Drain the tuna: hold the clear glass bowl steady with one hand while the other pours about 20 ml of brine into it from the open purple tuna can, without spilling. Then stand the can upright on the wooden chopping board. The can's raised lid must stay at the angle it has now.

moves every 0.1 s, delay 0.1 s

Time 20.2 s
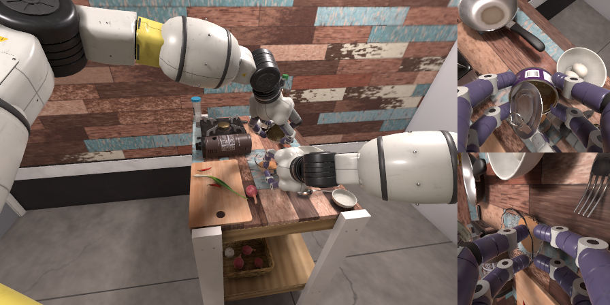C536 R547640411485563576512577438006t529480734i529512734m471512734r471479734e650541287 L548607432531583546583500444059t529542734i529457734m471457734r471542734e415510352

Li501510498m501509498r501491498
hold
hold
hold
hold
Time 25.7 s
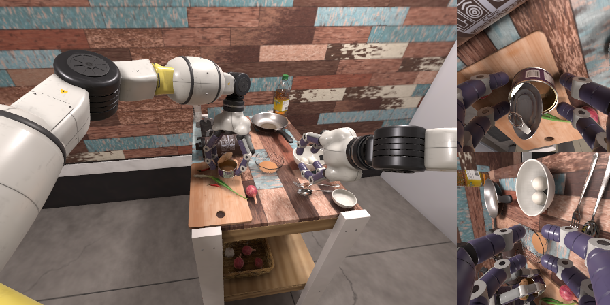C536 R572613394485563576512578438026t529474734i529526734m471525734r471474734e672522260 L498641418491596474595500467088t529557734i529444735m471444735r471556734e420538362

L500499500
L500494500
L500487500
L500477500
L499469500
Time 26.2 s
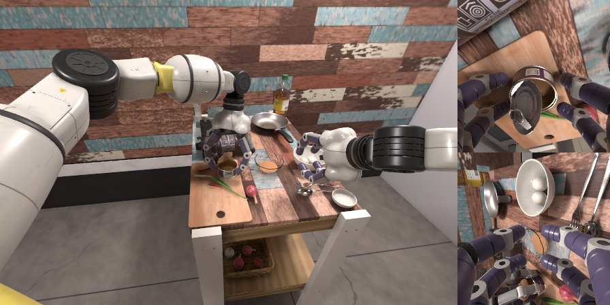C536 R572613394485563576512578438026t529474734i529526734m471525734r471474734e672522260 L498639418491596474595500467088t529557735i529443735m471443735r471556734e419537362

L499460499
L497452498
L493450495e495474492
L489451492e490473491
L485460489e483476491
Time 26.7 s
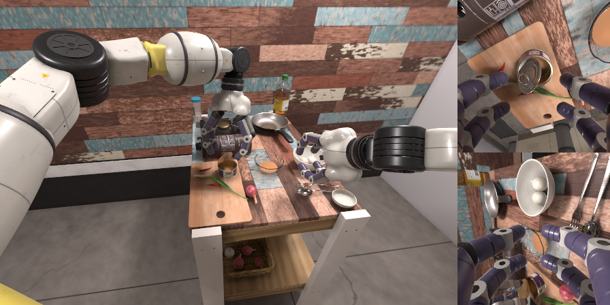C536 R572613395485563576512578438026t529474734i529526734m471525734r471474734e672522260 L497620418491596475595500468088t529557735i529443735m471443735r471556734e417527359

L482471487
L482484488
L486491490
L492497494
hold
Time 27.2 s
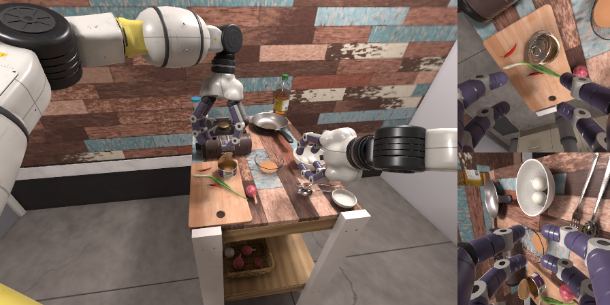C536 R572613394485563576512578438026t529474734i529526734m471525734r471474734e672522260 L488604412491597475595500468088t529557735i529443735m471443735r471556734e406518356

L500500500
hold
hold
hold
hold
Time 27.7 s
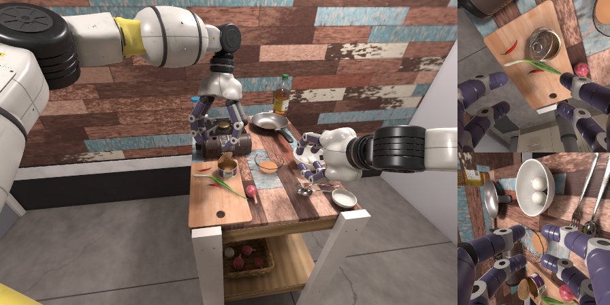C536 R572613394485563576512578438026t529474734i529526734m471525734r471474734e672522260 L488603411491596474595500467088t529557735i529443735m471443735r471556734e406518356

hold
hold
hold
hold
hold
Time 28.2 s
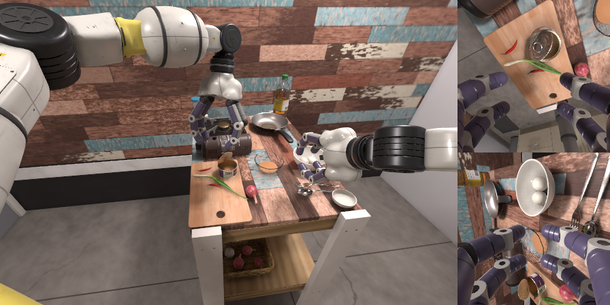C536 R572613394485563576512578438026t529474734i529526734m471525734r471474734e672522260 L488603411491596474595500467088t529557735i529443735m471443735r471557734e406518356

hold
hold
hold
hold
hold
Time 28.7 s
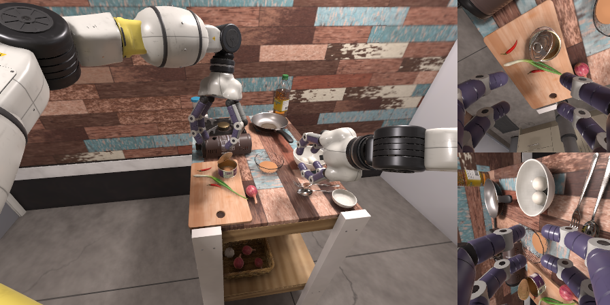C536 R572613394485563576512578438026t529474734i529526734m471525734r471474734e672522260 L488603411491596474595500467088t529557735i529443735m471443735r471557734e406518356

done
